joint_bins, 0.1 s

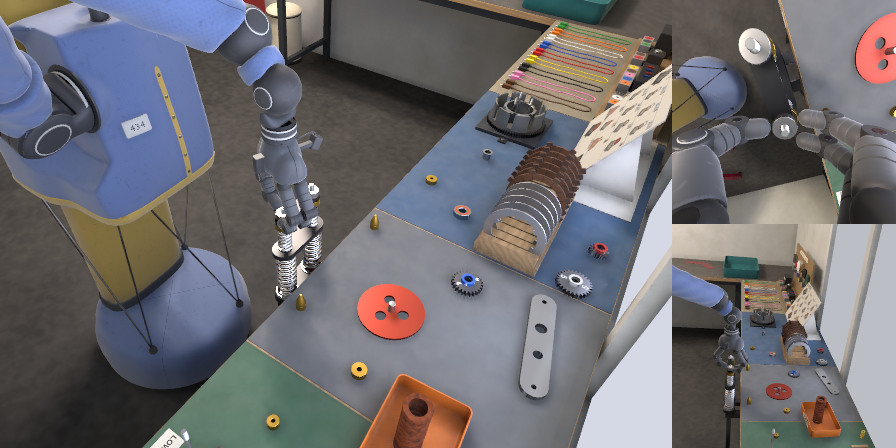R joints 154 19 -141 119 -44 42 -157, 636 -114 143, 0 0 -100, 92 -40 0, 31, tips 0 -28 158, 15 26 161, -15 26 160. Torso joints 460. Base. Camera 1088 -664 782, -38 63 -68, 84 54 3

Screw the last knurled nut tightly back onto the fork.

128 128 128 128 128 128 128 49 128 131 128 128 126 128 128 126 128 128 128 128 128
